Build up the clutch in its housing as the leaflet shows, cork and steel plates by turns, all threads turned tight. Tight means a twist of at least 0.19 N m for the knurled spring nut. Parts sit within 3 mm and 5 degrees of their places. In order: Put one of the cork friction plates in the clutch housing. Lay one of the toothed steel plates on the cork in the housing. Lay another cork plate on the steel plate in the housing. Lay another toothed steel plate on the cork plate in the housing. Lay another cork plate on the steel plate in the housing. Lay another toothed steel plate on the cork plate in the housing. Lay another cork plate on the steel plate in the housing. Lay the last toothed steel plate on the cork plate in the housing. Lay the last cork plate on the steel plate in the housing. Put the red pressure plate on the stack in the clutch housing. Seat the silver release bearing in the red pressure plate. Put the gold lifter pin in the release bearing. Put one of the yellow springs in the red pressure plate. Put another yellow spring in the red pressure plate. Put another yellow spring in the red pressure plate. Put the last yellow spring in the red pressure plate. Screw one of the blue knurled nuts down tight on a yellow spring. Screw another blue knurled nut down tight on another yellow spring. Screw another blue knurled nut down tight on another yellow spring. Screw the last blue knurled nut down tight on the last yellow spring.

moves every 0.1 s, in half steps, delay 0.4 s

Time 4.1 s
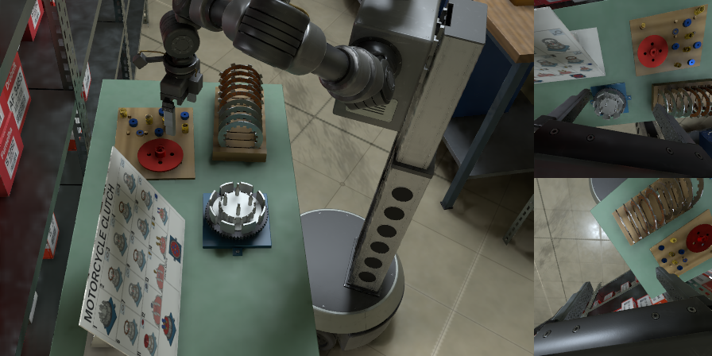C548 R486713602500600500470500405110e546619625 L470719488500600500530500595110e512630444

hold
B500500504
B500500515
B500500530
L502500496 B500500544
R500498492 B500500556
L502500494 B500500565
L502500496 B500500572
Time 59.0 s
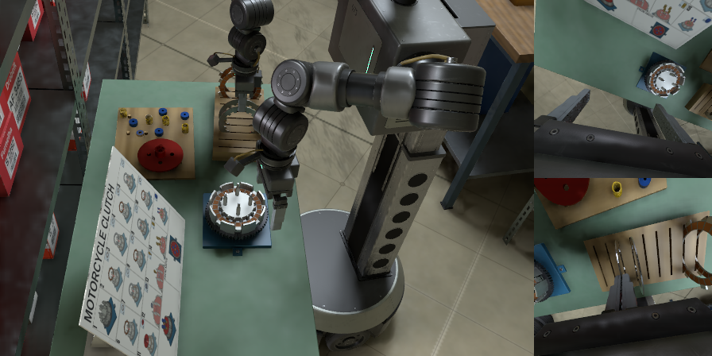C548 R505759543500600497497503600001e490649590 L519720428500600500478500597110e576630411

R492380502500500492500e542426550
R492394490492498490500e532448552
R490420470480496488500e516476552
R490464438462490488500
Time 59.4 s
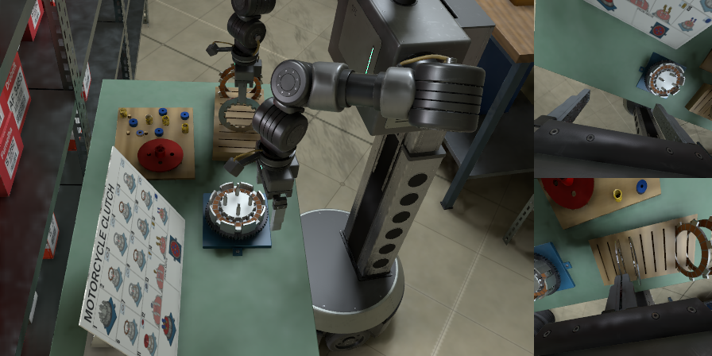C548 R505749543501600497497503600001e493642595 L518720428500600500478500597110e576630411

R490504412444486488500
R491528396434484486500
R491532394432484486500
R493532392430486486500e444634528
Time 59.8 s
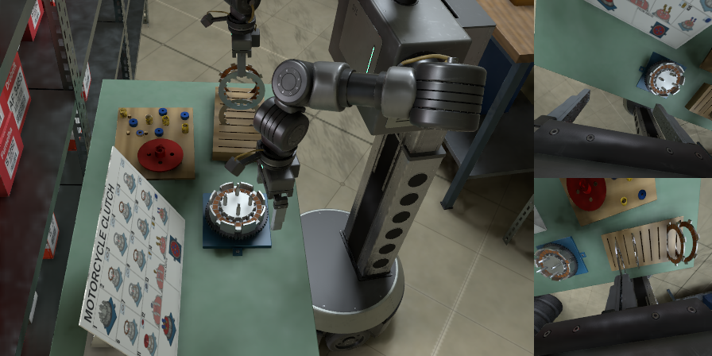C548 R503726539509599488495513599001e498632608 L519720428500600500478500597110e576630411

R495534392430486486500
R495546392432486488500
R493556390434486488500
R491564392438488488500
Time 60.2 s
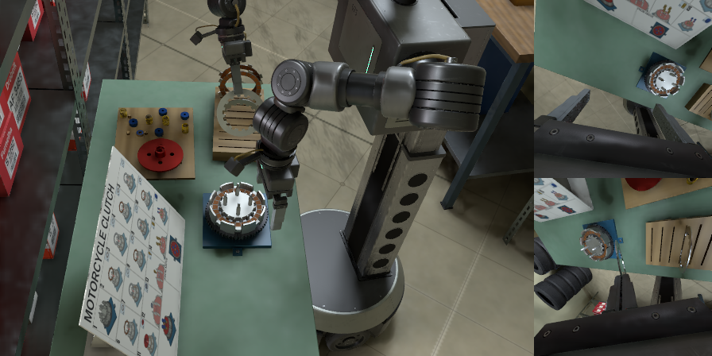C548 R502730521521586453488550586001e488649614 L519720428500600500478500597110e576630411

R494568398440488488500e502670438
R496566420452492492500e514642442
R500562446466494494500
R502548472482498496500
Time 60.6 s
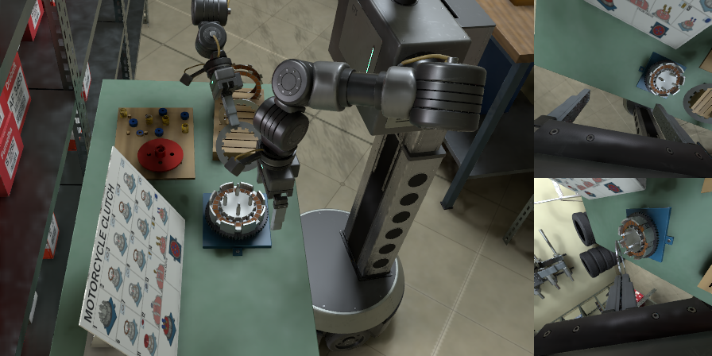C548 R501738499534553422487584552001e480681613 L519719428500600500478500597110e576630411

R504532490
R502516498
hold
hold
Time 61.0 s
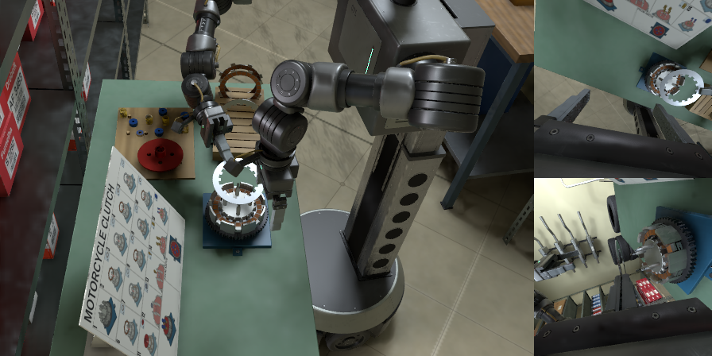C548 R499752482543522413491597520001e482710602 L518720428500600500478500597110e576631411

hold
hold
hold
R500506502
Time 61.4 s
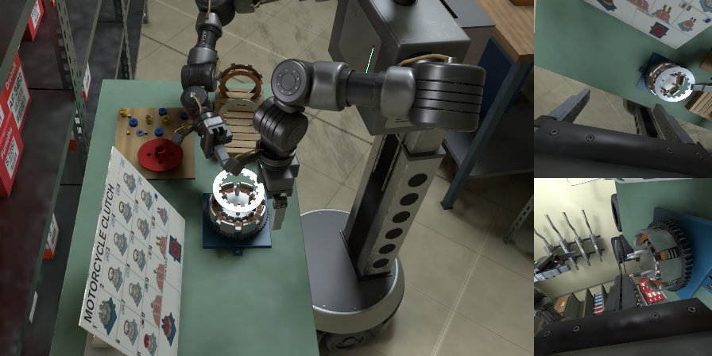C548 R499756481543519412492598518001e483715601 L519719428500600500478500597110e576631411

R500516502
R502528502
R502534500
R500534500
R500530500
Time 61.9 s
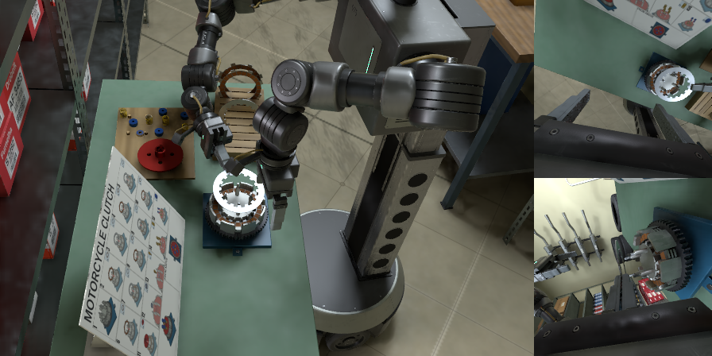C548 R500756481543520412492598518001e483715601 L519720428500600500478500597110e576631411

R500526502
R500524502
R500518500
R500512500
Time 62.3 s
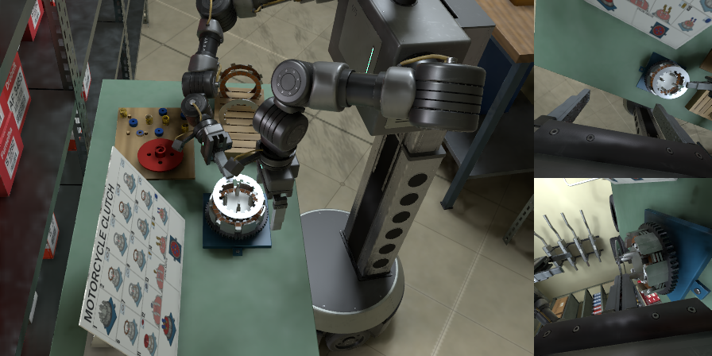C548 R500763481543520412492598518001e485719599 L519720428500600500478500597110e576631411

hold
hold
hold
hold
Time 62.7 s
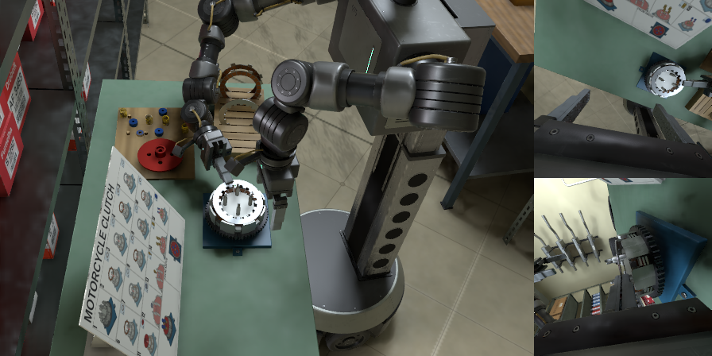C548 R500768481543519412492598518001e486723598 L519720428500600500478500597110e576631411

hold
R500500500500500500510
R500500500500500500507
hold
R500504502500500500500
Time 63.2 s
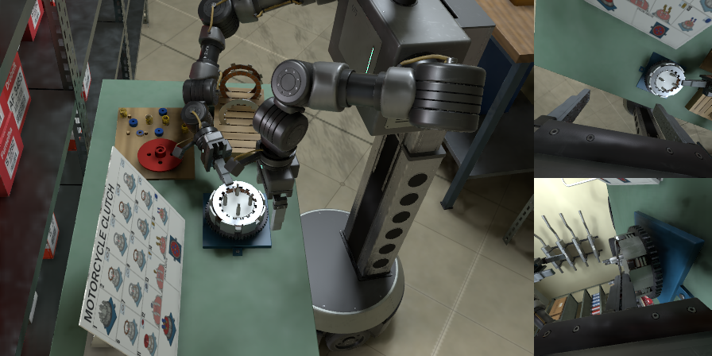C548 R500769481543520412492598518001e486723598 L519720428500600500478500597110e576631411

hold
hold
hold
hold
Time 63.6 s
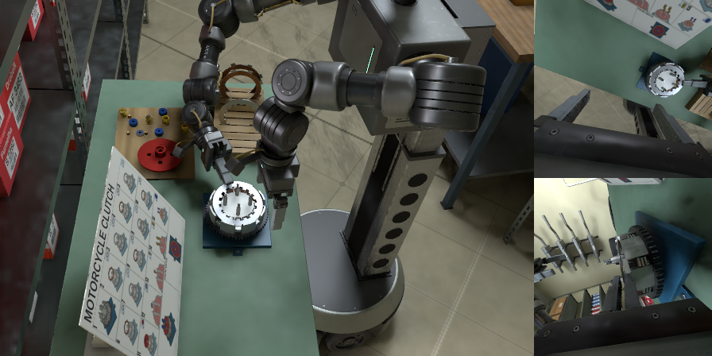C548 R500768481543519412492598518006e486723598 L519719428500600500478500597110e576631411

hold
R494498510
R488494522
R482478534
R482462544502500502500
R488442554510502504500
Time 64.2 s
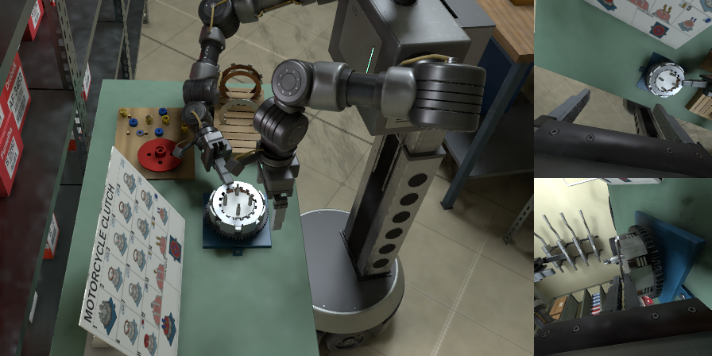C548 R500768481543519412492598517006e486723598 L519720428500600500478500597110e576631411

R498434566522506504500e476402566
R506434586534510508500
R513442608546512510500
R515450622552512512500
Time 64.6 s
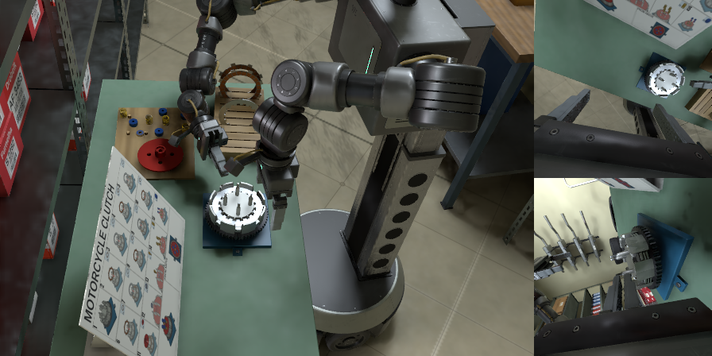C548 R496763488543521412491598519006e484719605 L518720428500600500478500597110e576631411

R515454626554512512500e518352568
R515464630554514512500e528360558
R515470632556514514500e538364544
R515476636558514514500e544374532
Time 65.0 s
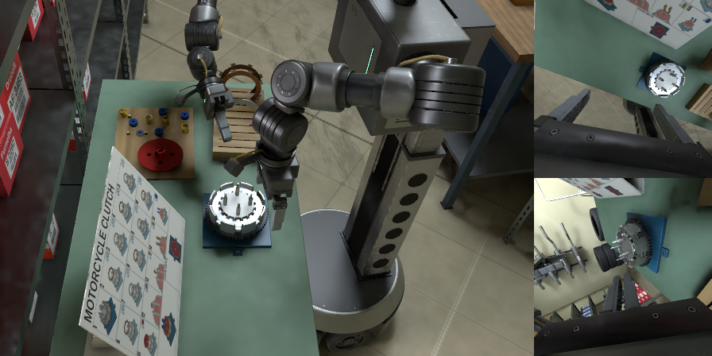C548 R497750507534545418488589544006e481696621 L519720428500600500478500597110e576631411

R515480640560514512500e548382522
R513486644560516512500e548392510
R513496644560516514500e544406496
R513504644560514514500e538420484
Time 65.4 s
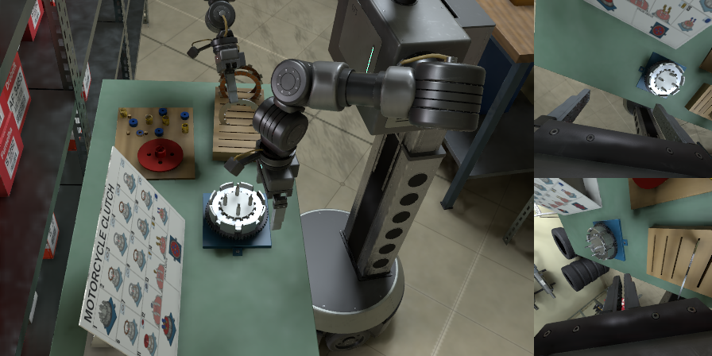C548 R500743534520576438486565575006e486667634 L519720428500600500478500597110e576630411

R513510632556514512500
R510528594542510508500
R506544554526506504500e478518470
R502548522e468544482
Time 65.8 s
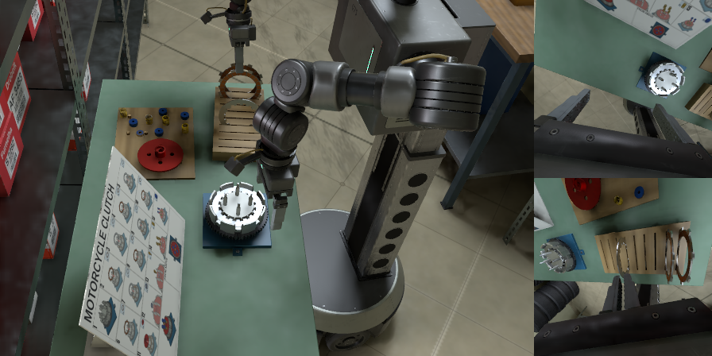C548 R503741564506596472492529595006e496646638 L519719428500600500478500597110e576630411

R498536506e474540490
R498520502
hold
hold
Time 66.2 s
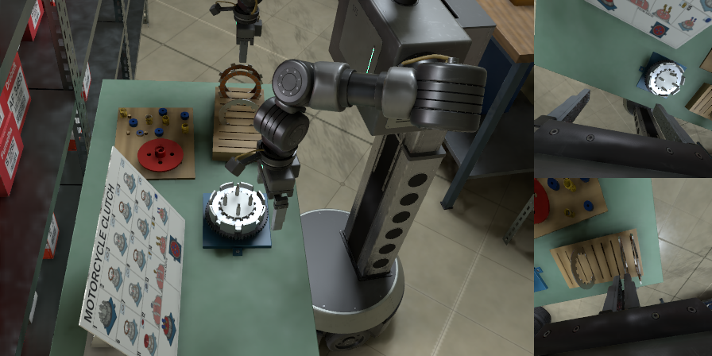C548 R504747581500600496497504600006e497641634 L519720428500600500478500597110e576631411

hold
hold
hold
hold
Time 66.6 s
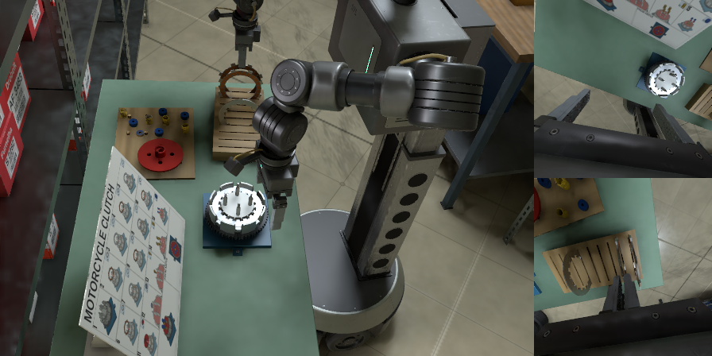C548 R504751581500600497497503600006e494646633 L519720428500600500478500597110e576630411

R502500500
hold
R500502500500500500511
R500508500
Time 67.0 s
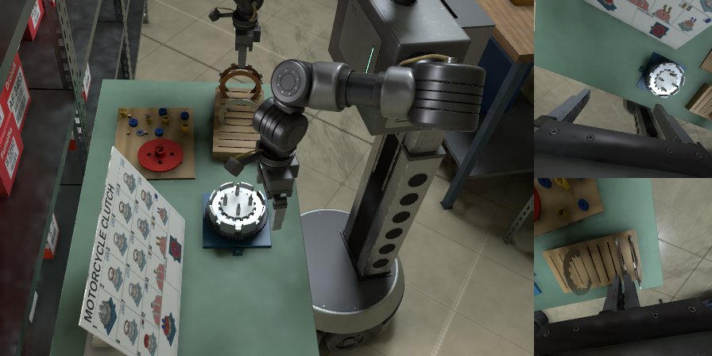C548 R504751581500600497497503600006e494646633 L519720428500600500478500597110e576630411

R500518498
R502530498
R502534500
R502528500
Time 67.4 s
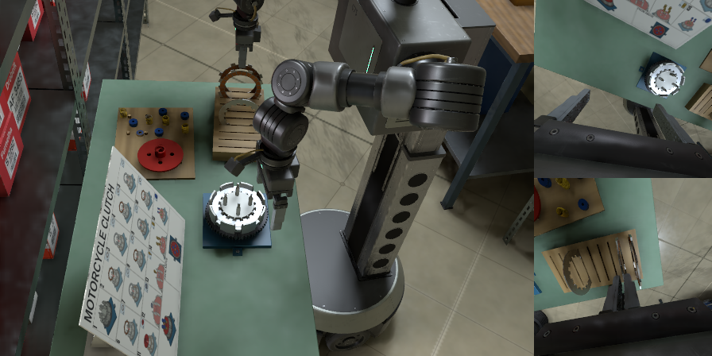C548 R504751581500600497497503600006e494646633 L519720428500600500478500597110e576630411

R500516500
R502506500
hold
hold
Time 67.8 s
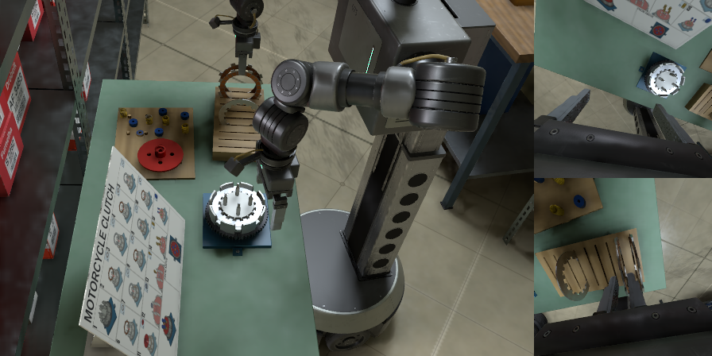C548 R504757581500600497497503600017e490652631 L519720428500600500478500597110e576630411

hold
R498500500500500500483
hold
R500500500
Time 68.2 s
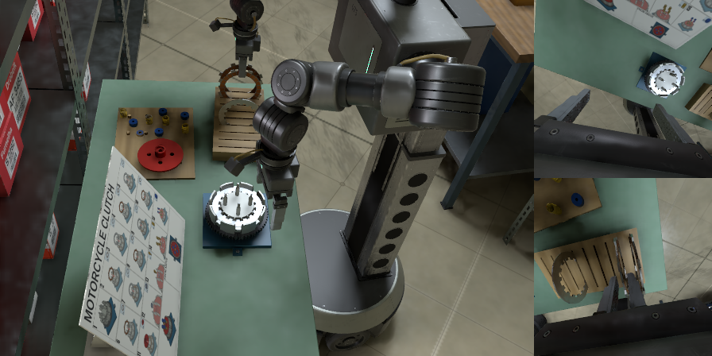C548 R505758581500600497497503600017e490653630 L519720428500600500478500597110e576630411

hold
hold
hold
R500488500
R500470502
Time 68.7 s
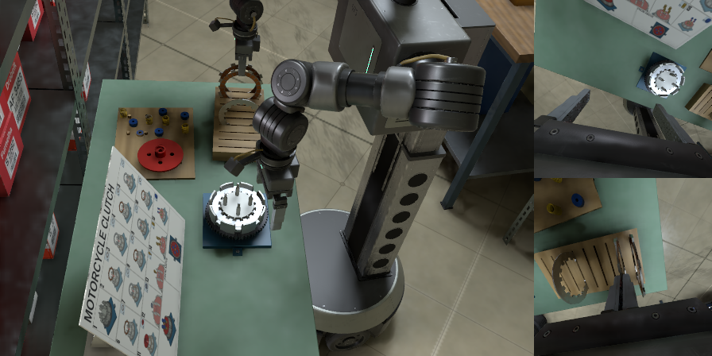C548 R504758581500600497497503600002e490653630 L519720428500600500478500597110e576630411

R498438502500500498500
R496406504500500496500e552426530
R494380504502500494500
R494370502500500492500
R494374492496500492500
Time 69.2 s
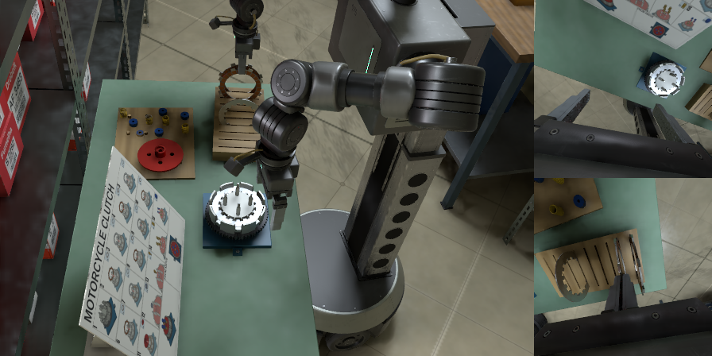C548 R504756581500600497497503600002e491651631 L518720428500600500478500597110e576630411

R492394478490498492500e550458526
R492440436474492490500e514494514
R491486394458488488500e474534506
R491518368448488488500e446566498
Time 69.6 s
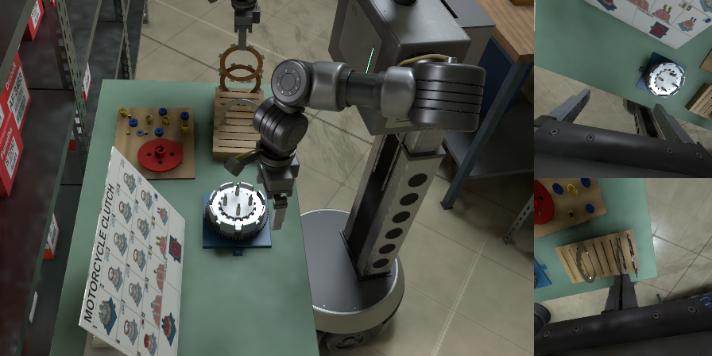C548 R503729581505600497497504600002e506632641 L519720428500600500478500597110e576630411

R491528356440488488500e434588492
R493532352438488488500e430598486
R495530354438488488500e432606476
R495532356440488490500e434618464
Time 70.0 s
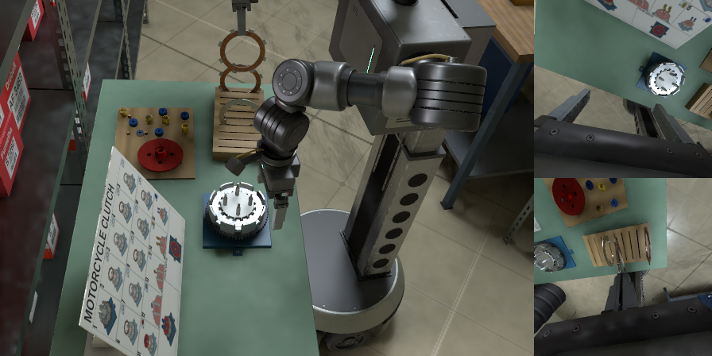C548 R502719569511598481493520598002e507633643 L519719428500600500478500597110e576631411

R495538358442488490500e438626452
R493548364446490490500e446630440
R495556370450492490500
R495560374454492490500
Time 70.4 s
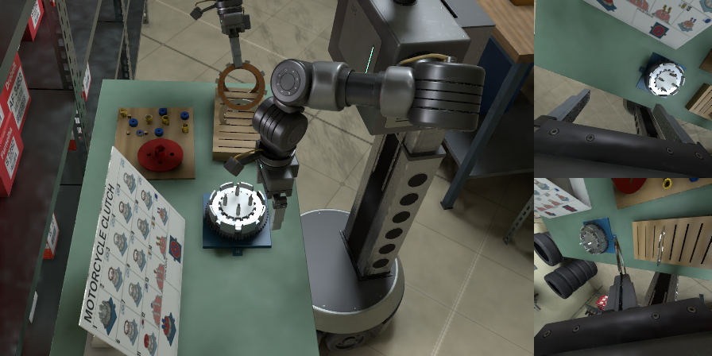C548 R501724540523581446488558581002e493651639 L518720428500600500478500597110e576630411

R495562376456492492500
R497562380456492492500
R497564388458494492500e508632406
R498566420470496494500e516606424
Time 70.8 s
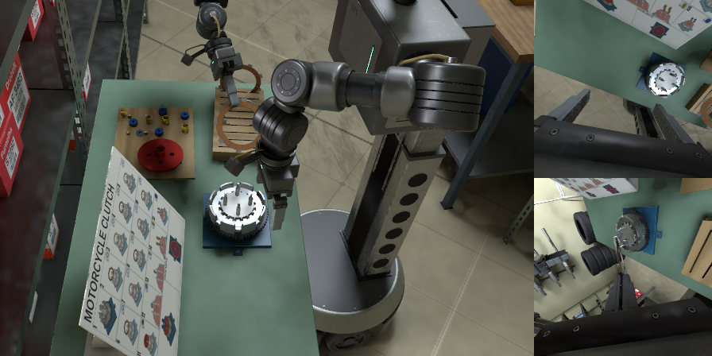C548 R500733512534553423488584553002e482676626 L519720428500600500478500597110e576630411

R500564452482498496500
R502550480
R504536494
R500520500
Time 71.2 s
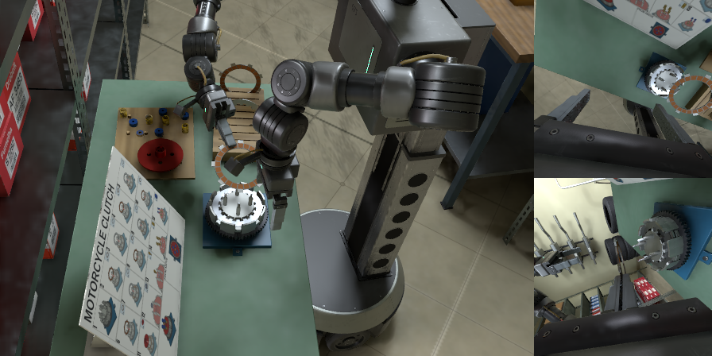C548 R500745487542526413491597524002e481704608 L519720428500600500478500597110e576630411

hold
hold
hold
hold
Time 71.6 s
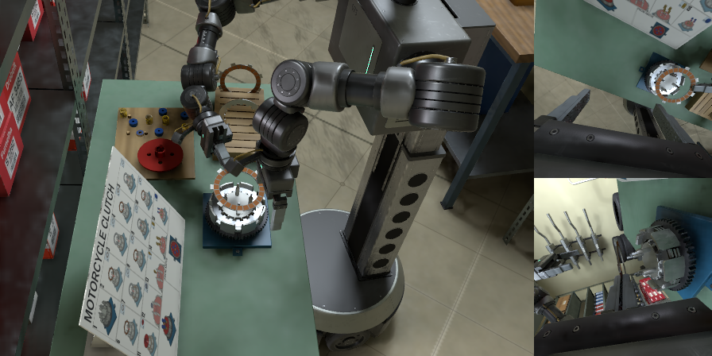C548 R500755481544518412492598516002e483715601 L519720428500600500478500597110e576630411

R502506500498500500500
R502514500
R500526502
R500532502
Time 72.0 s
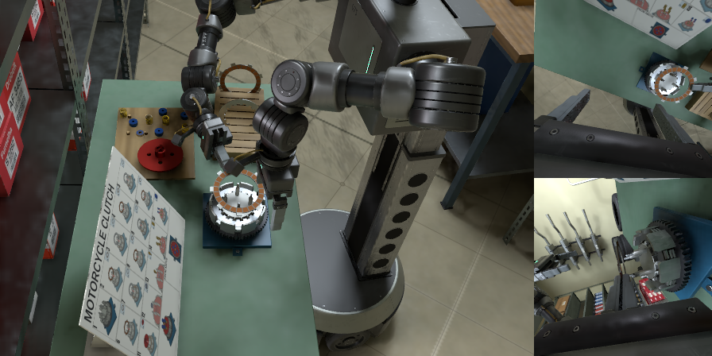C548 R500757481543518412492598517002e484716601 L519720428500600500478500597110e576630411

R500532500
R500528500
R500526500
R500522500
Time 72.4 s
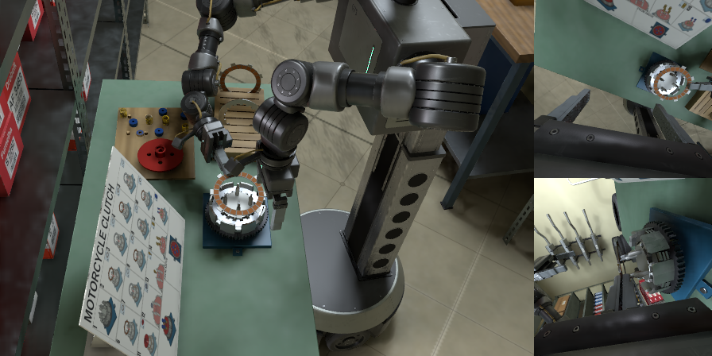C548 R500760481543518412492598516002e484718600 L519720428500600500478500597110e576630411

R500516500
R500512502
hold
R500502500
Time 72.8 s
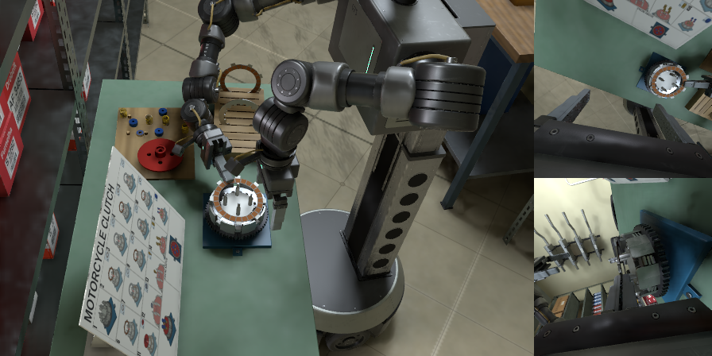C548 R500766481543518412492598516002e486722599 L519720428500600500478500597110e576630411

hold
hold
hold
R500500500500500500510
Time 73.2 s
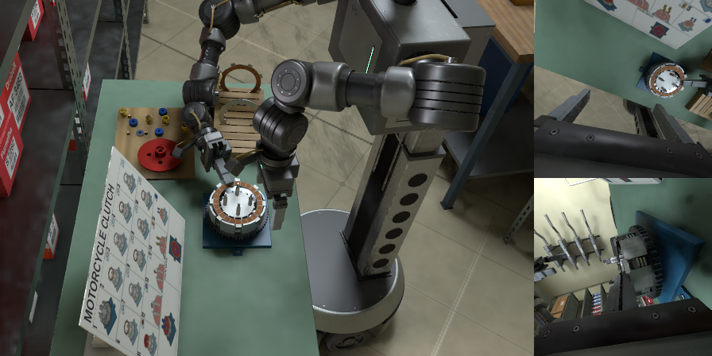C548 R500768481543518412492598516002e487724599 L519720428500600500478500597110e576630411

R500498500500500500506
hold
R500506502
hold
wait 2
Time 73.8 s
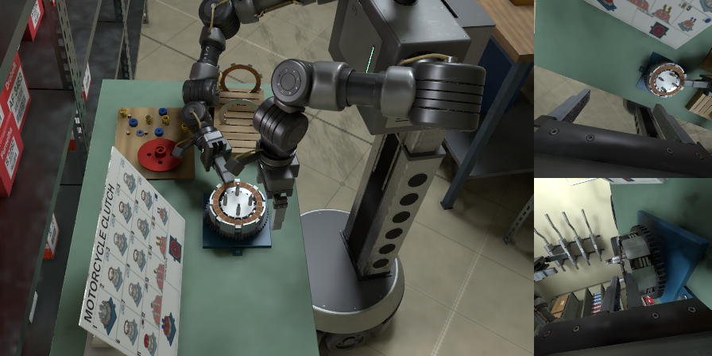C548 R500768481543517412492598516011e487724598 L519719428500600500478500597110e576630411

hold
R496498510
R490494520
R484480534
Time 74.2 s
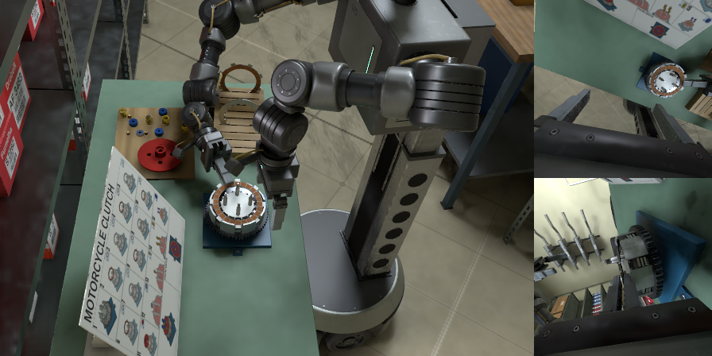C548 R500768481543518412492598516006e487724598 L519720428500600500478500597110e576630411

R482464542502500502500
R490444548512502504500
R500430552524506506500e472396556
R510428570542512510500
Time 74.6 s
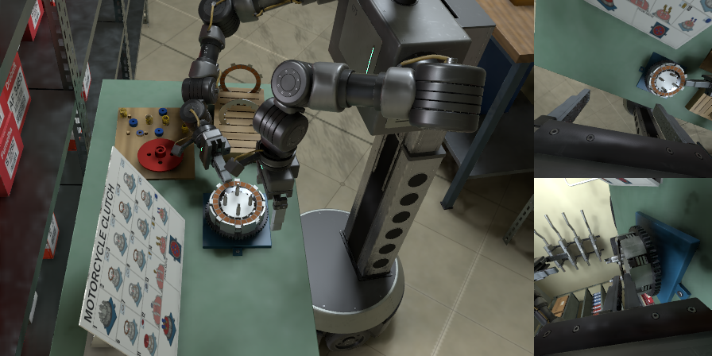C548 R498768484543518412492598516006e486723600 L519720428500600500478500597110e576630411

R516434590558514512500
R518444602566516514500
R519454608568516516500
R519466608568518516500e526334500
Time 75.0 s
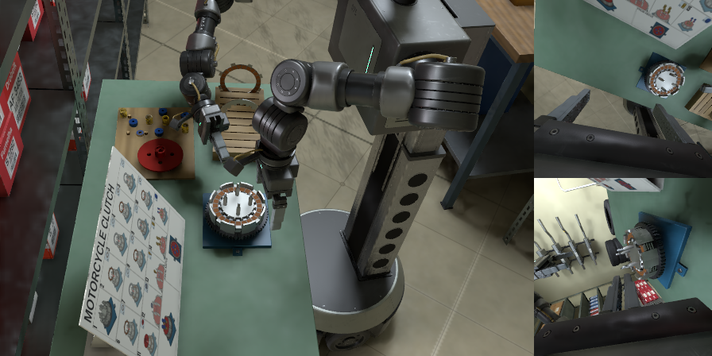C548 R497754496538534414489594533006e481703614 L518720428500600500478500597110e576631411

R519472610570518516500e536338476
R519484612572518516500e542356456
R517494612570518516500e546378442
R517504610568516516500e544400430
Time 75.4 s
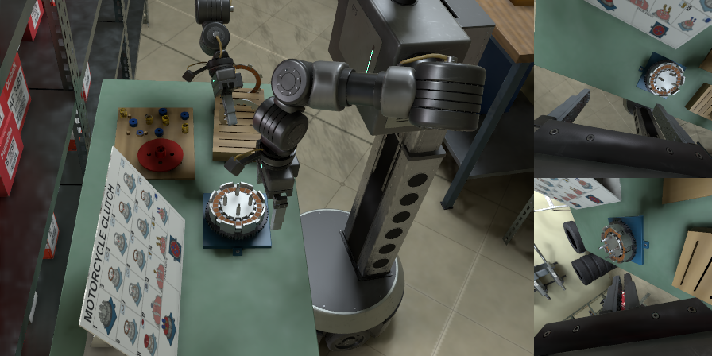C548 R500745515524569432487572568006e481677621 L519719428500600500478500597110e576631411

R514512600562516514500e538426422
R510530570544512510500
R506546538526506504500
R504548516512502500500
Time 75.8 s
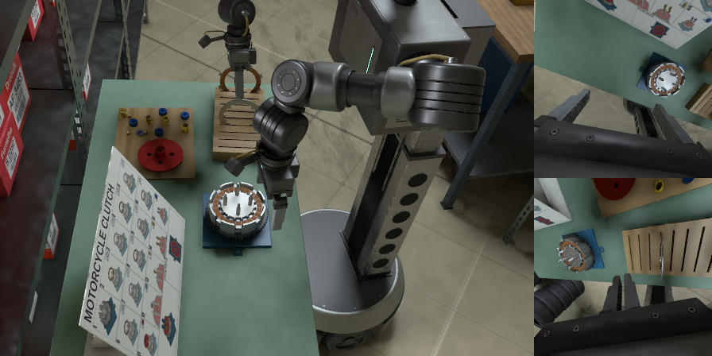C548 R504742541506597475492525596006e492643612 L519720428500600500478500597110e576631411

R500536506506500500500
R500520500
hold
hold
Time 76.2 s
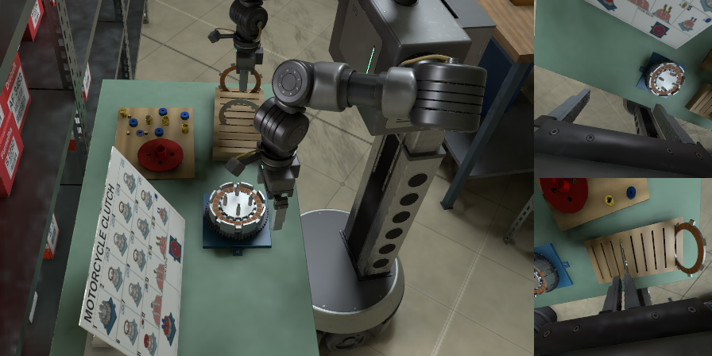C548 R505748551500600496497504600006e493640603 L519720428500600500478500597110e576631411

hold
hold
hold
R500504500500500500511
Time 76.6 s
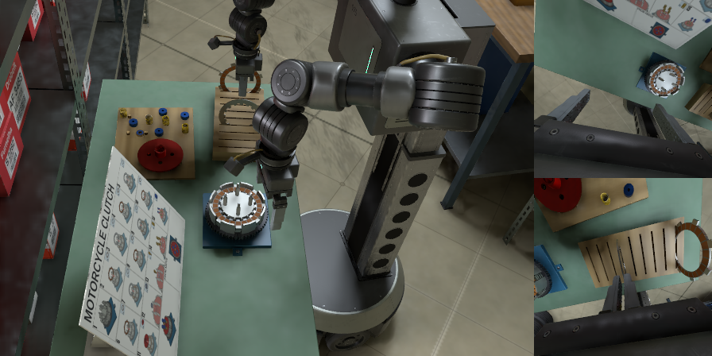C548 R505752551500600497497503600006e492643599 L519720428500600500478500597110e576631411

R500512500
R500524500
R500532500
R500530500
